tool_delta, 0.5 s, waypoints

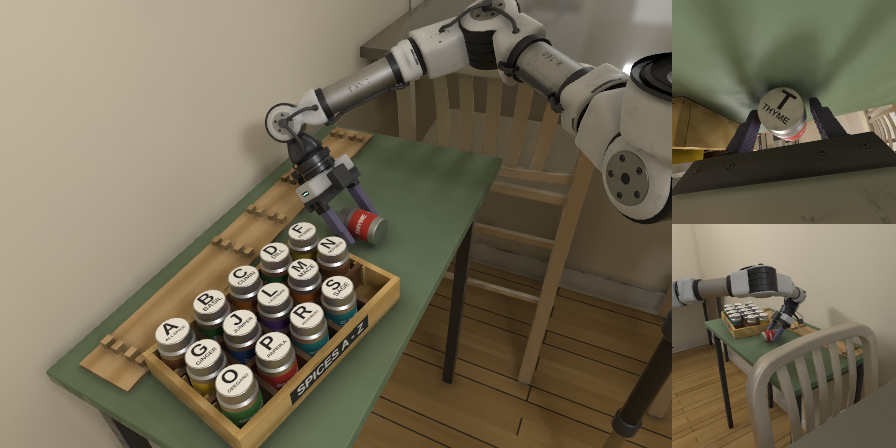R 5 565 699, 52 76 -38, 59 0 81, 68. Base. Camera 585, -4 62 78, 100 7 0

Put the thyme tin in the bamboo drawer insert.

R500500500500500500466 B500500500
